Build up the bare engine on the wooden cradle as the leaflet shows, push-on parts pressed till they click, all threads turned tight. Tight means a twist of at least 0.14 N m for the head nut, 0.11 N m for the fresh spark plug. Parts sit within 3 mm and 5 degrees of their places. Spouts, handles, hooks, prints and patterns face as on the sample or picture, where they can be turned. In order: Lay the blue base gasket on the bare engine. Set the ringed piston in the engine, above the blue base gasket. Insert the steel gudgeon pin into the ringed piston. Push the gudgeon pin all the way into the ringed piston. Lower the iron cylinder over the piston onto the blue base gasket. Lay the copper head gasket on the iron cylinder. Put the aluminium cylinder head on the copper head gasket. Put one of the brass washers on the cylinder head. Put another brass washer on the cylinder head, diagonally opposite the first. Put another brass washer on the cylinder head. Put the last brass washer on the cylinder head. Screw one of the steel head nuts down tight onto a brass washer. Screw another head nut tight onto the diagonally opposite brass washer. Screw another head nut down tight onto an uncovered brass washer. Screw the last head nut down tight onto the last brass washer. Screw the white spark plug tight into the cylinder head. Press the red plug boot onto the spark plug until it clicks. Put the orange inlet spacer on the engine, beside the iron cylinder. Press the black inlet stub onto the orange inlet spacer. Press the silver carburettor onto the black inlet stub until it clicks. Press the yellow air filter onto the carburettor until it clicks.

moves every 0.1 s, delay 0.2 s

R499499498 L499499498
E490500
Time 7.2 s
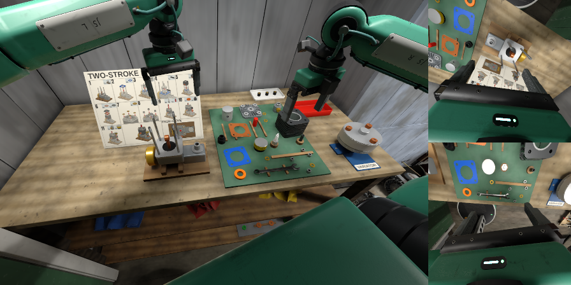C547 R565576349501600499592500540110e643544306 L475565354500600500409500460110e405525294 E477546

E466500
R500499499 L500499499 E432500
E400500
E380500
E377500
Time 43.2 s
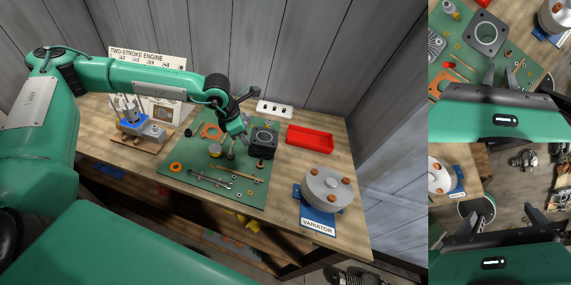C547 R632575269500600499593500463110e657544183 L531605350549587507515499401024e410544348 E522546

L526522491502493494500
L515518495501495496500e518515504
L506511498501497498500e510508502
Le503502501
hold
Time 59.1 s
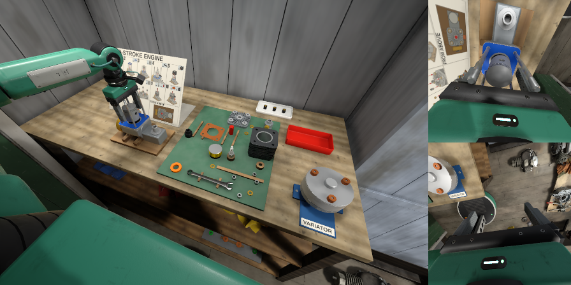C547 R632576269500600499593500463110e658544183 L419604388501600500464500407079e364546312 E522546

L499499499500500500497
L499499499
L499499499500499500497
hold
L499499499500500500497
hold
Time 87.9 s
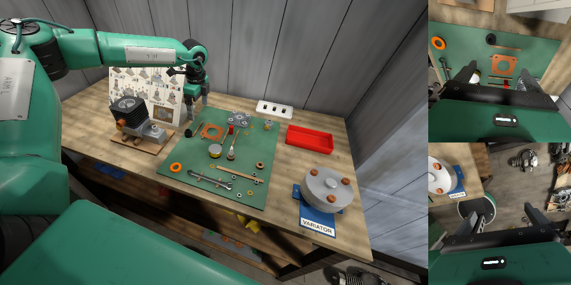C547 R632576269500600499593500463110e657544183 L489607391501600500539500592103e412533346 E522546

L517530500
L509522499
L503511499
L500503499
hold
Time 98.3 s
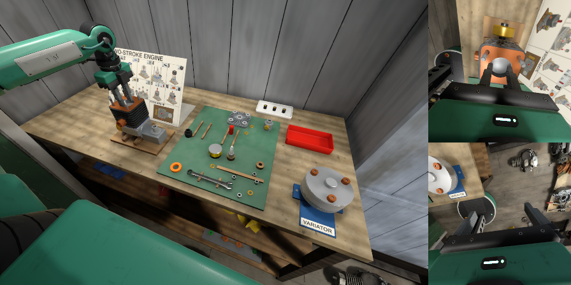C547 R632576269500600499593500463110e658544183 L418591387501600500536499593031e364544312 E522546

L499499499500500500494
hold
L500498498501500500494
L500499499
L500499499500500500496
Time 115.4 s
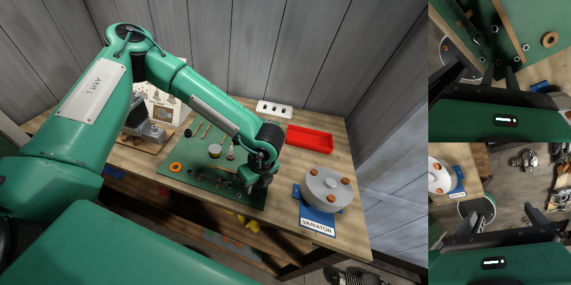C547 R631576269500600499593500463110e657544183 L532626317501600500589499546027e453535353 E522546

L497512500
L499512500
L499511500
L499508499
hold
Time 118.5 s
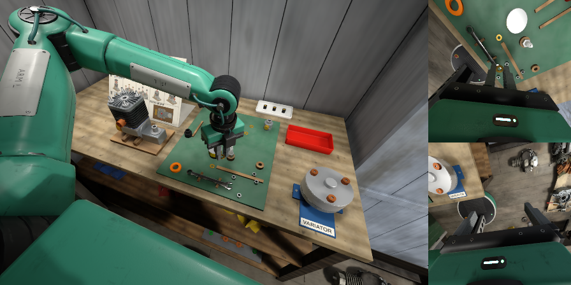C547 R632576269500600499593500463110e657544183 L505604336501600500589499546017e418527347 E522546

L458477530500499501500e459503481
L458478530e462506481
L458479530e465506481
L458479530e468507481
L457479530e472508482
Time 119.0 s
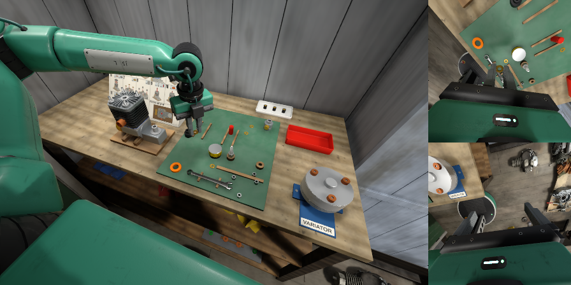C547 R632576269500600499593500463110e658544183 L482591353501600500588499547017e391528334 E522546

L457480530501499500500e475507482
L457481530e479507484
L457482531e483506486
L457483531e486505488
L457484531
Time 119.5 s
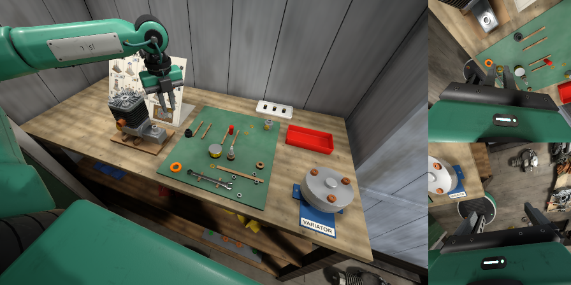C547 R632576269500600499593500463110e658544183 L460581369501600500588499548017e378532325 E522546

L457486531
L457487531500499501500
L458491530
L462495527
L471503520
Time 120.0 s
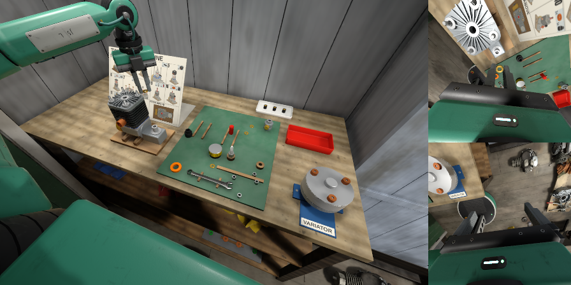C547 R632576269500600499593500463110e658544183 L437575386501600500587499549017e373535320 E522546

L481508513e498501498
L491507506
L498501501501500500500
hold
hold
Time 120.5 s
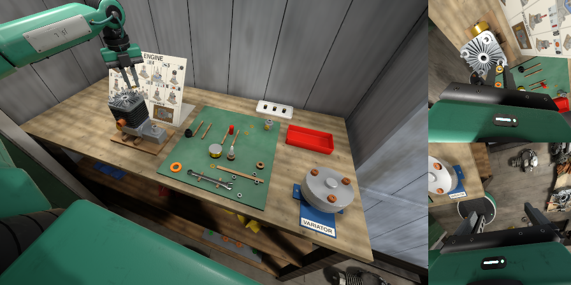C547 R632576269500600499593500463110e658544183 L428577392501600500587499549017e372536319 E522546

hold
L500501499
L501504500
L501505500500499500500
L501505500
L500505499
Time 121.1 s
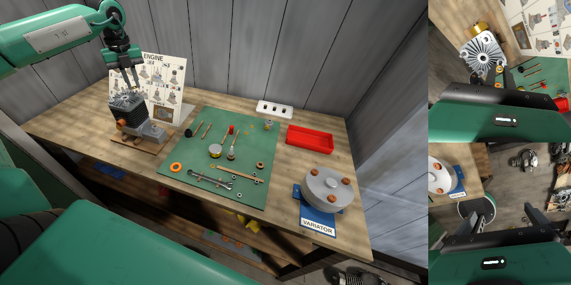C547 R632576269500600499593500463110e658544183 L429578392501600500587499549017e372536319 E522546

L500505499
L500505499
L500505499
L500506499
L500506499
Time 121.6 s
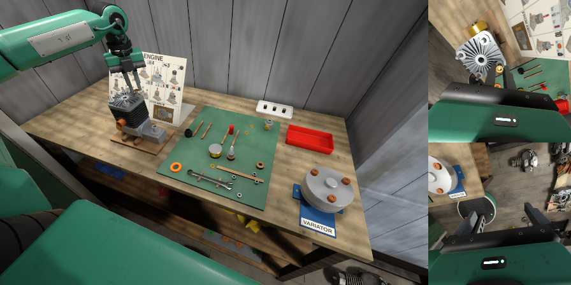C547 R632576269500600499593500463110e658544183 L429581392501600500587499549017e372537320 E522546

L500505499
L500505499
L500505499
L500503499
L500501499
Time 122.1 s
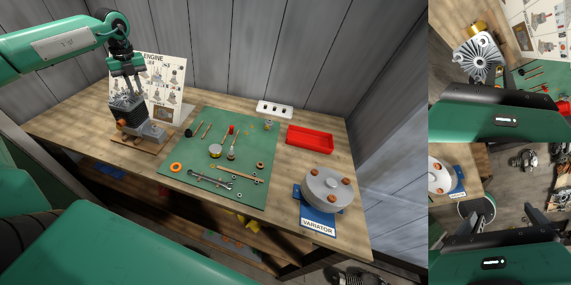C547 R632576269500600499593500463110e658544183 L429584393501600500587499549017e371538320 E522546

hold
hold
L500499499
hold
hold
hold
L500499499500500500510
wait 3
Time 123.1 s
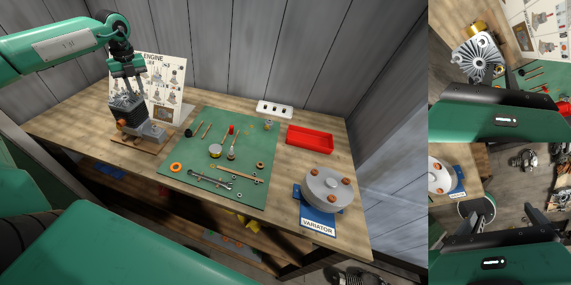C547 R632576269500600499593500463110e658544183 L429585393501600500587499549027e371539320 E522546

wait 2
L499489498
L502480498
L517478499
L535484501
L548495502
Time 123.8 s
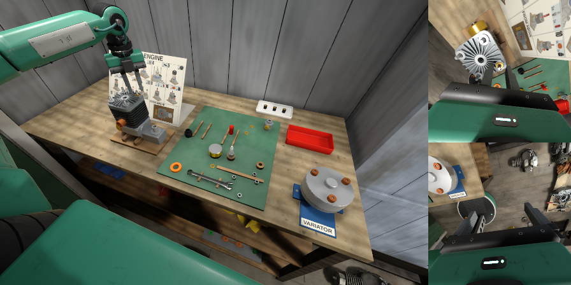C547 R632575269500600499593500463110e658544183 L431579392501600500587499549027e373537321 E522546

L553504503e531486524
L553510503e533488524
L552512503e534492524
L552514502e536495524
L553516502e538496523
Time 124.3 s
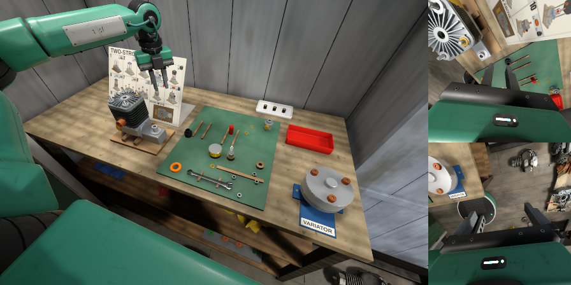C547 R632576269500600499593500463110e658544183 L455580394500600500587500549027e385531330 E522546

L553516503e540498522
L552517504e541500521
L551518503e542503520
L551519503e544503518
L550520503
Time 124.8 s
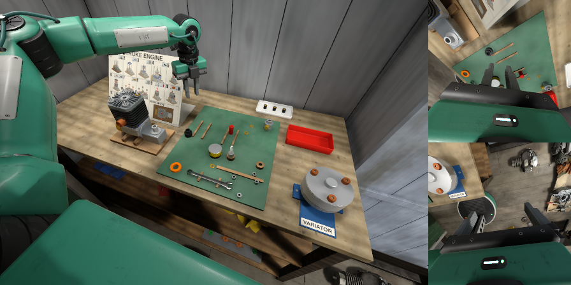C547 R632576269500600499593500463110e657544183 L482589397500600500587500549027e404529342 E522546

L550520502
L550520503
L549521503
L549523503
L548525503
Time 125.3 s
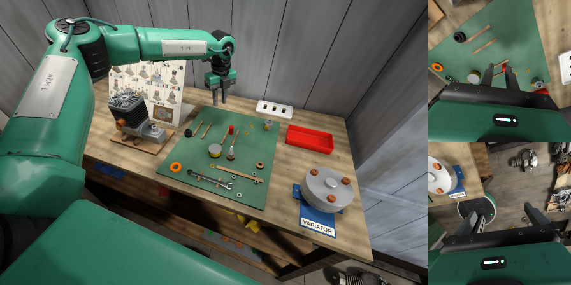C547 R632576269500600499593500463110e657544183 L512601399500600500587500549027e432534351 E522546

L547526503
L546526503
L543527502
L537528502
L525526502
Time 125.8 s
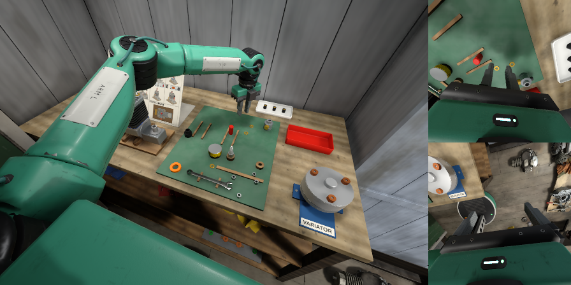C547 R632576269500600499593500463110e657544183 L534614401500600499587500549027e453541353 E522546

L514520501
L504511500
hold
hold
L499498500
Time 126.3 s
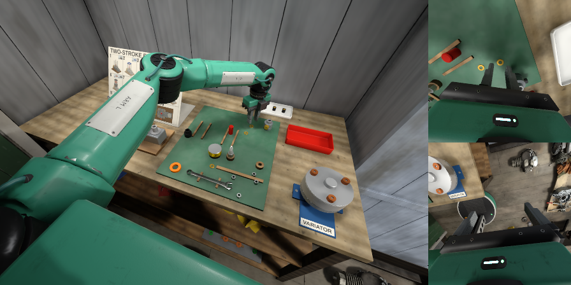C547 R631576269500600499593500463110e657544183 L544624402500600500587500550027e467550352 E522546

hold
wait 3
L498499499
L497499500
hold
hold
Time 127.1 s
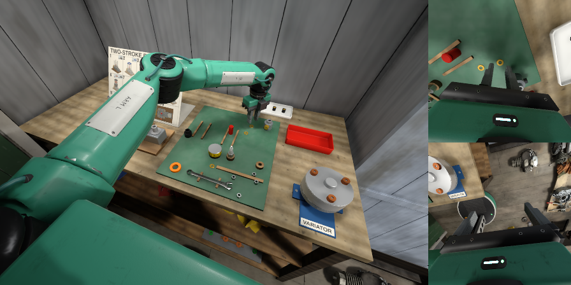C547 R631576269500600499593500463110e657544183 L544624402500600500587500550027e467550352 E522546

hold
L500504499500499499500
L501509499
L500514500
L500516500
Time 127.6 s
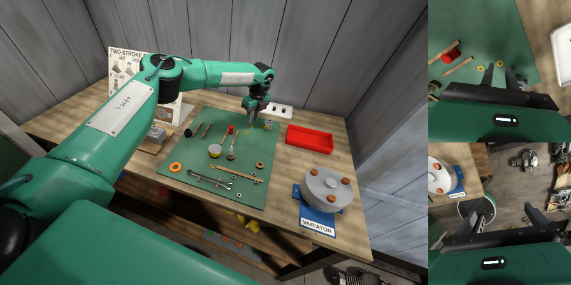C547 R631576269500600499593500463110e657544183 L544626402501600500586499550027e467551352 E522546

L499515499
L499511499
L499506499
hold
hold
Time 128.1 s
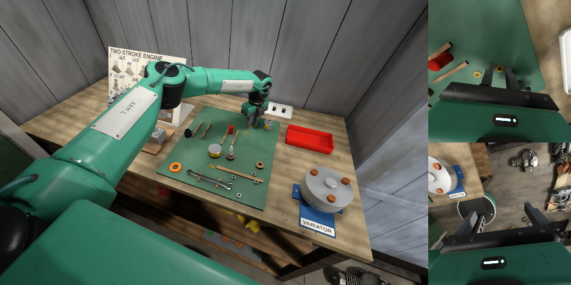C547 R631576269500600499593500463110e657544183 L544632402501600500586499550027e468555352 E522546

L499501499500500500493
hold
L500501499500500499493
hold
L499501499
